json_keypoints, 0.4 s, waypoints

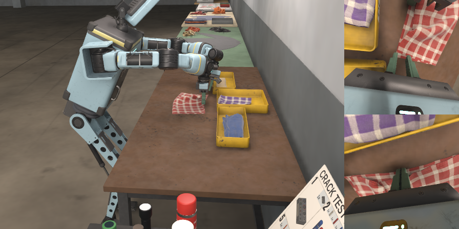R 562 -24 14, -1 0 -100, -2 -100 0, 2. L 577 129 47, -22 -26 -94, -98 8 21, 23. Base. Camera 617 -1960 701, -11 92 -37, 99 12 -1
{"right": {"points": [562.2, -24.0, 133.5, 561.8, -12.3, 13.6, 561.5, -34.7, 13.5]}, "left": {"points": [603.1, 160.4, 159.2, 555.6, 130.2, 51.1, 597.5, 127.0, 42.1]}, "base": [0.0, 0.0, 0.000]}

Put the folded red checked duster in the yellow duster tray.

{"right": {"points": [560.8, -24.2, 128.8, 560.7, -13.1, 8.7, 560.6, -36.0, 8.8]}, "left": {"points": [560.0, 163.7, 196.7, 528.0, 129.1, 83.9, 574.3, 134.8, 78.7]}, "base": [-0.1, -0.2, 0.000]}
